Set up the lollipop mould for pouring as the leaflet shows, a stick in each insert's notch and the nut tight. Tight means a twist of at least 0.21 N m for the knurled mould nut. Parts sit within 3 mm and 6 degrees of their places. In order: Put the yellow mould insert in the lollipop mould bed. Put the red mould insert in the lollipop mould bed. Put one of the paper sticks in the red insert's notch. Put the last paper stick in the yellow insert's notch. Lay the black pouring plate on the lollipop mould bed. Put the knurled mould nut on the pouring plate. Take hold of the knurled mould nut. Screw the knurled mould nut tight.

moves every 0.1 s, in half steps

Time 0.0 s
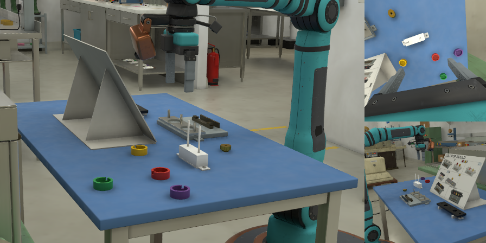C514 R503571609500600500538500407110

R501498502500500500460
R498500505500498500460
R494506510501492497460
R485520519502482495474
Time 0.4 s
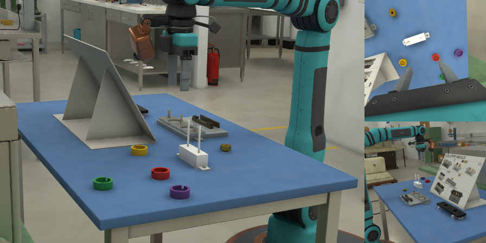C514 R503572609501600500540500408059

R474536529504470494500
R459554543506456490500
R446572558509442487500
R434586569513432485500
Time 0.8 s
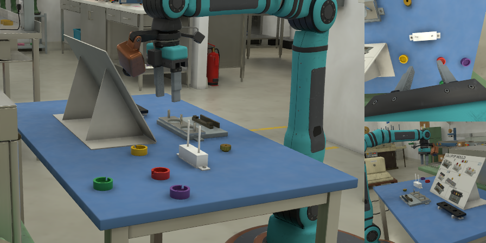C514 R495582616506600505563500422059

R427596577515424486500
R426596579518422487500
R426596579519422488500
R437592571518434491500
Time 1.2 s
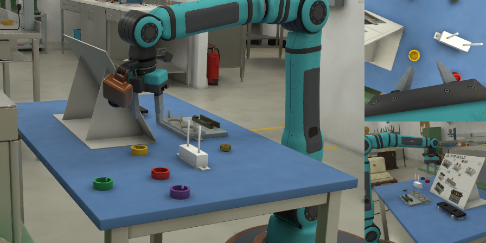C514 R483598629509598518590500457059

R452590560513448496500
R470576544510466497500
R486558529
R497536517
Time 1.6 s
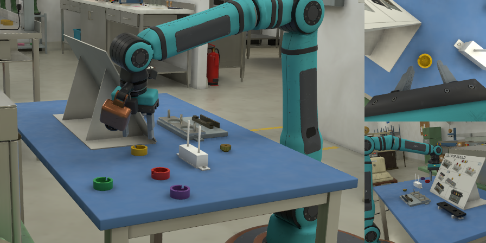C514 R478611636507597525597499475059

R500518509501498502500
R502506504
hold
hold
hold
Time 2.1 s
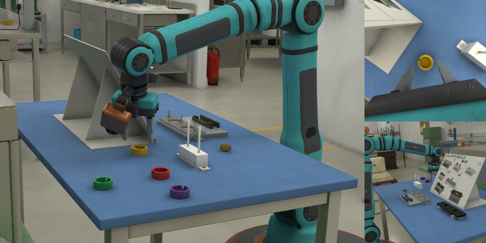C514 R478612637506597525597500475059

hold
hold
R503496501
R504494503
hold
hold
R501498502
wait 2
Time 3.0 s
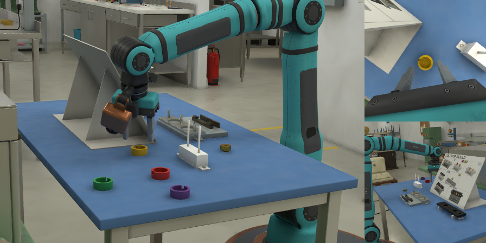C514 R478612637506597525597500475059

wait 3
R502506504
R503514505
R504526509
R504532512
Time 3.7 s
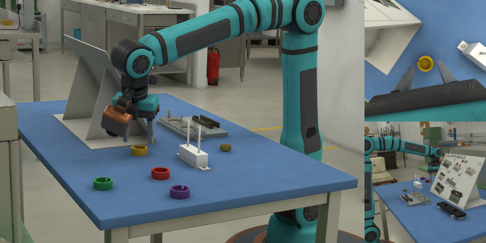C514 R478614637506597525597500475059

R504532512
R503526510
R503516505
hold
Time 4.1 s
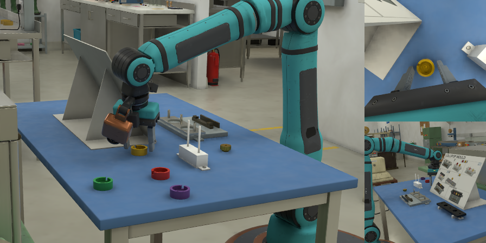C514 R478619639506597525597500475059

hold
hold
R501498502500500500476
hold
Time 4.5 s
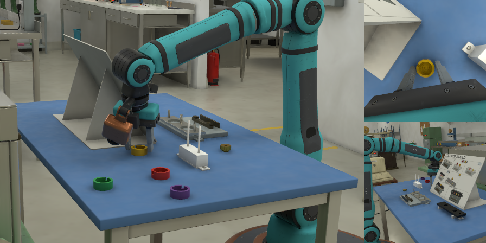C514 R478620639506597525597500475043

hold
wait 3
R503486501
R504472503
R513454507500502500500
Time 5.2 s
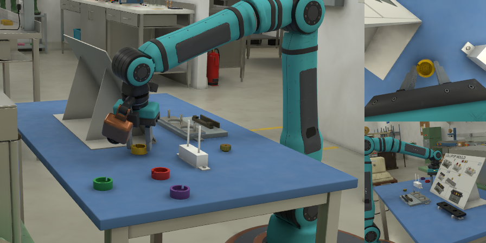C514 R478618639507597525597500475043

R526444516
R554450531500506500500
R580464548500508500500
R605476562500512500500
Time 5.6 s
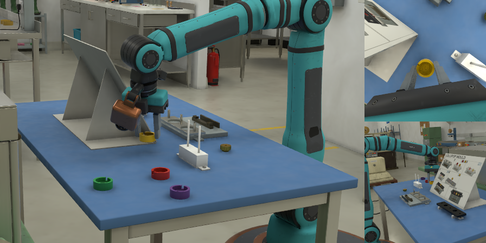C514 R485611643507597525596500473043

R618480571500516500500
R622482580500522500500
R618482589500530500500
R602482601500546500500
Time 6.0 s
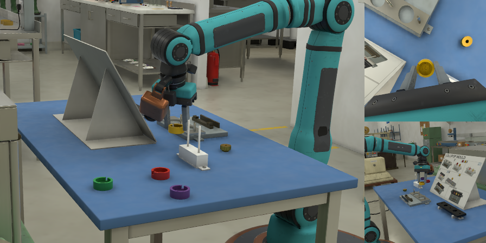C514 R505608656509597524592500462043

R579480610499560498500
R549482612499574498500
R522484612502584499500
R499484606502588499500
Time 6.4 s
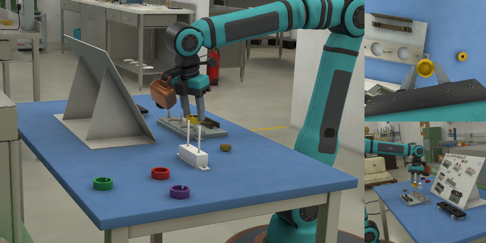C514 R515605674518597517571499429043

R483486600502590499500
R469486596502590499500
R461486593502590499500
R456486591503590501500
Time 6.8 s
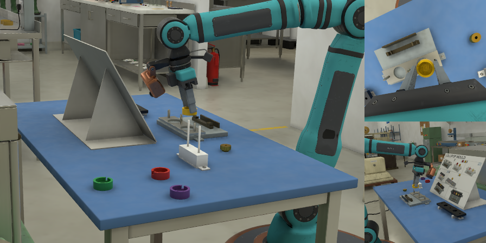C514 R512603688525597507532499405043

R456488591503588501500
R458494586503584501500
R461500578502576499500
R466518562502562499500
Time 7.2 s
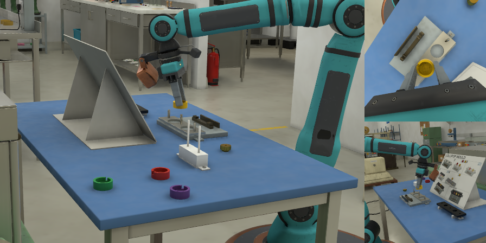C514 R504602704525597494477499403043

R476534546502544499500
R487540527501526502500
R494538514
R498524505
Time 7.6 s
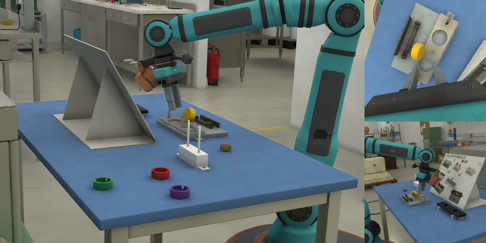C514 R501608710524597489458500409035

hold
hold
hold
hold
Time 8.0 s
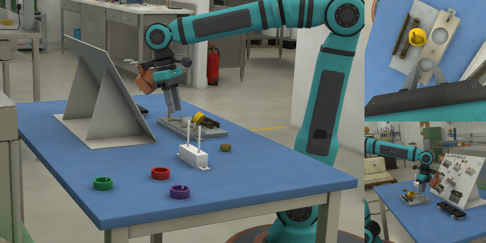C514 R501610710523597489458500409035

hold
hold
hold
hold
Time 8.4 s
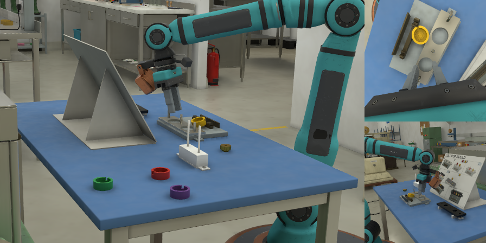C514 R501610710523597489458500409035

R504488500500498500524
R506480499501494502500
R515474495504482507500
R524474490504468513500
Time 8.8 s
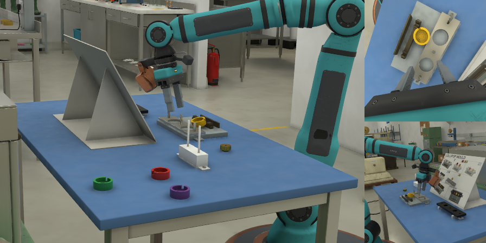C514 R501607710523597490461500408059

R539476485505450520500
R548476480504436527500
R555476477503426532500
R556474474499424534500
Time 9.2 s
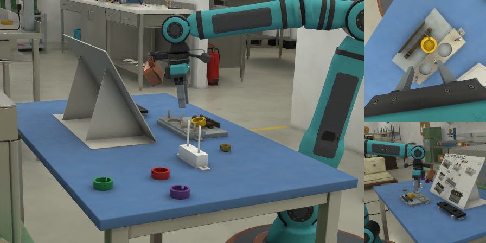C514 R508604707511599499494499400059

R556480472496424533500
R549486473495430530500
R539504476494442523500
R528518479495458516500
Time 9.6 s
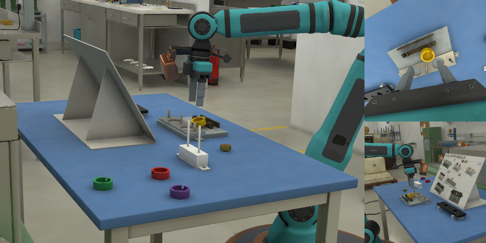C514 R516601703495600498531500405059

R516530488496474511500
R505530493
R501522497
R500510500498500501500
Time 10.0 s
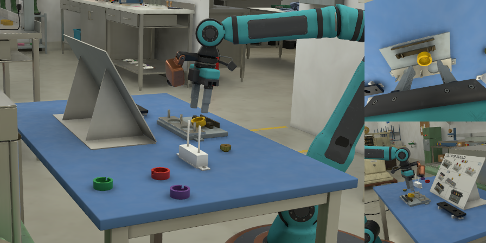C514 R518606701490599495545500411059

hold
hold
hold
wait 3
R500508500
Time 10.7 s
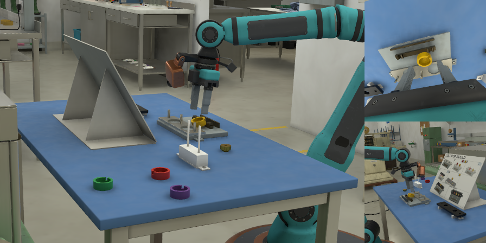C514 R518607701490599494545500411059

R498516501502500499500
R496528500501500497500
R496536500
R496536500
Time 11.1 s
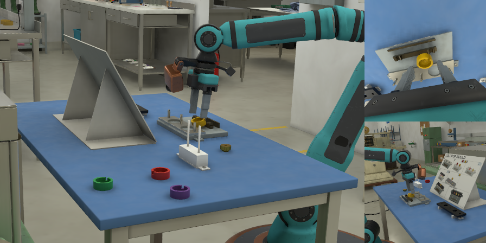C514 R518611701491599495545500411059

R499530498
R500518500
hold
hold
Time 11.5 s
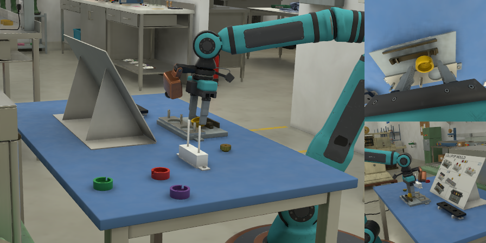C514 R517615700491599495545500411059

hold
R500498500500500500476
hold
hold
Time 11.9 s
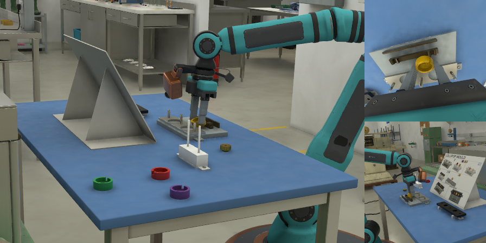C514 R517615700491599495545500411043

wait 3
R500486500500500500490
R500470500500498500500
R497446504499494503500
R490432507498486505500
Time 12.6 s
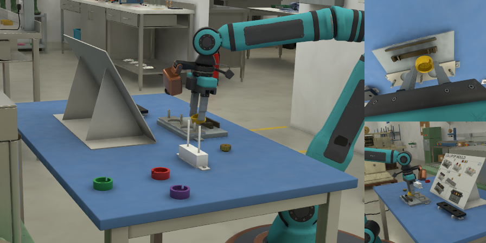C514 R517611700491599495546500411042

R478436513496472509500
R462452519491456513500
R448472526486438516500
R439486530480426519500
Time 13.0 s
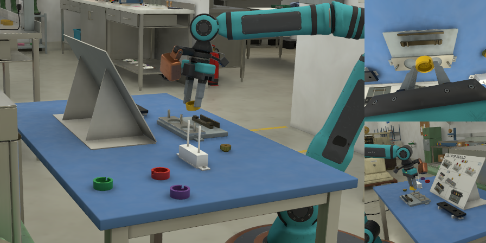C514 R512602703486598488565499424042

R438496533478420518500
R442506531477424516500
R454528525481438512500
R469546518487456509500
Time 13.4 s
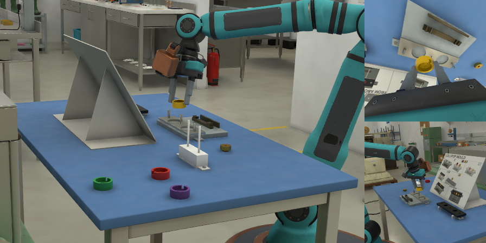C514 R502603708487594469591499458042

R485550510491474504500
R496544504
R501528502
hold
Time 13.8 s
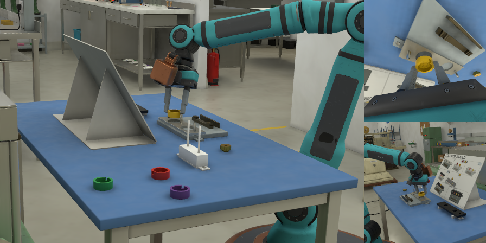C514 R500611709489593464595499469042

hold
hold
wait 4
R503504501501500502500
R503512501
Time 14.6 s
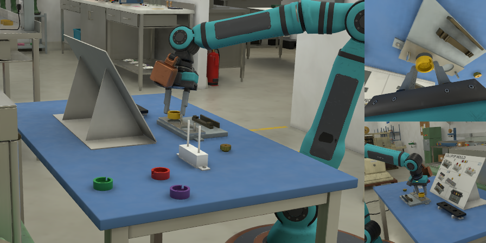C514 R500612709489593464595499469042

R503516501
R503518501
R503516501
R503514501
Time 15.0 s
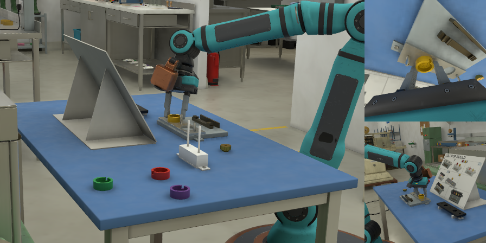C514 R500615709488593465595500469042

hold
hold
hold
R503502501501500502515
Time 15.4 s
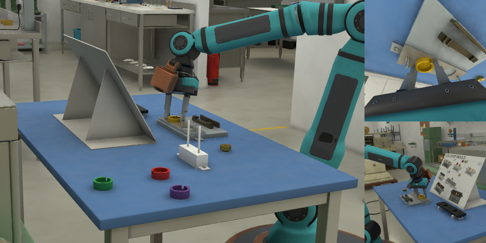C514 R500616709488593465595500469042

hold
hold
R502500499500500500500
R500492500
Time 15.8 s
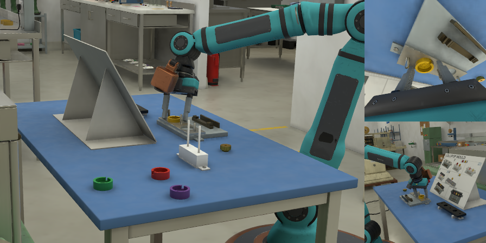C514 R500616709488593465595500469057

R502480499
R502456495
R502432486500498500500
R500426464500494500500
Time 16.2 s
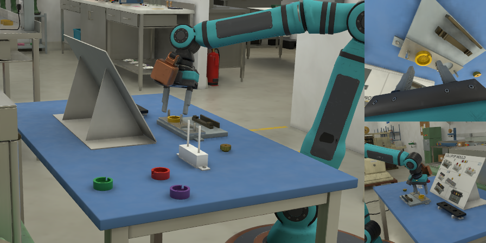C514 R500609708488593465595500469057

R498440434500490500500
R495462400502486499500
R493482369502482499500
R493494352500478500500
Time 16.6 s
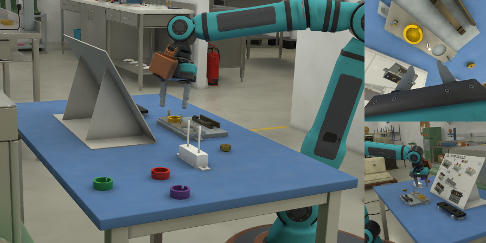C514 R499603691492594466597500477057

R493500343500476500500
R493502338500476500500
R493502338500476500500
R492502336500476500500
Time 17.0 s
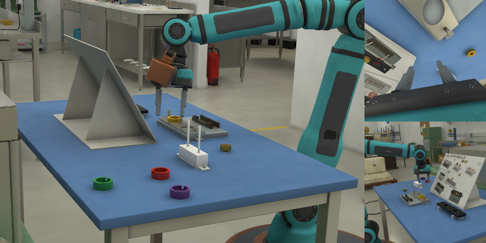C514 R497603668496594466599500489057

R492502336500478500500
R492502336500478500500
R493502338500476500500
R493502338500476500500
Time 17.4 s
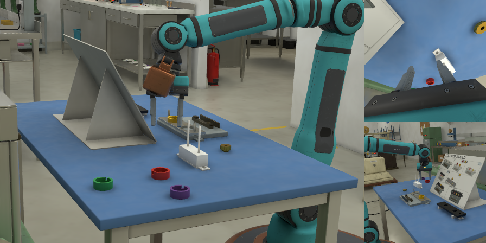C514 R495604638501595468600500504057

R493502338498476501500
R492502336498476501500
R493504338500478500500
R493514347500480500500
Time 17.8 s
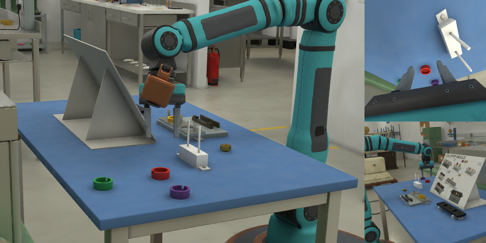C514 R494604611505595469598500517057

R497528363500482500500
R499538395498486501500
R502540432
R503532465497496499500
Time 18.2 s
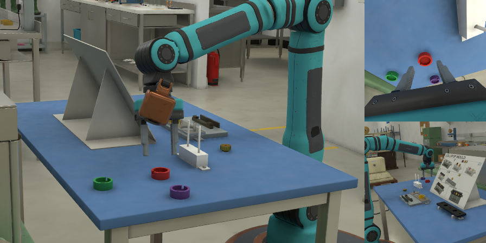C514 R494610595507595470597501524057

hold
hold
hold
hold
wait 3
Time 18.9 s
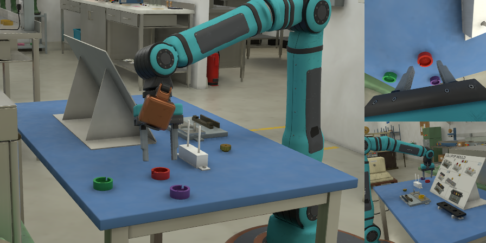C514 R494612593508595469597500525057

R503506501
R502514499
R503524496
R504530494
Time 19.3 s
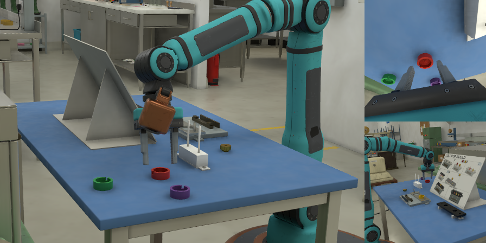C514 R494615593508595469597500525057

R505530493
R504524494
R503514496
hold
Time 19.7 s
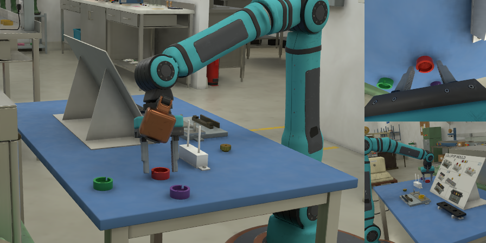C514 R494619591508595469597500525057

hold
hold
R501498502500500500477
hold
hold
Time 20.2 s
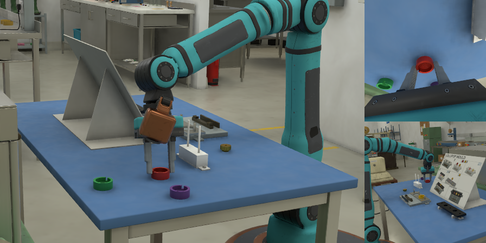C514 R494620591508595469597500525042

hold
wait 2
R501484502500500500490
R502470504
R503452510500508500500
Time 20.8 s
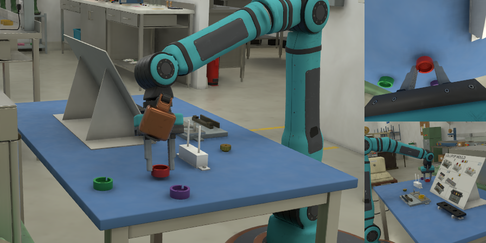C514 R494618591508595470597500525042

R503446519500516500500
R502454535500534500500
R502468553500550500500
R503480572498568501500
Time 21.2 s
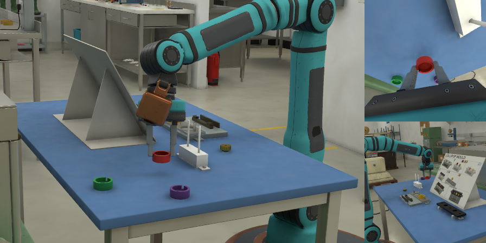C514 R494611596503595469600500509042

R503486588499580503500
R503486597501588502500
R504486598501592502500
R505488600501594502500
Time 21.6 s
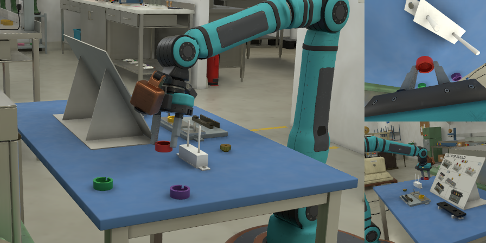C514 R495609611488595471592500461042

R506488602501594502500
R505488605501594502500
R505488605501594502500
R507488604503594501500
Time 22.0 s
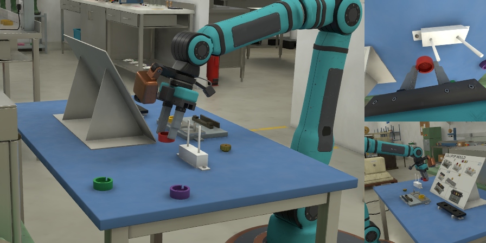C514 R496607630473595483553499415042

R510486605503594501500
R510486605502594499500
R512488606503594501500
R514488605503594501500
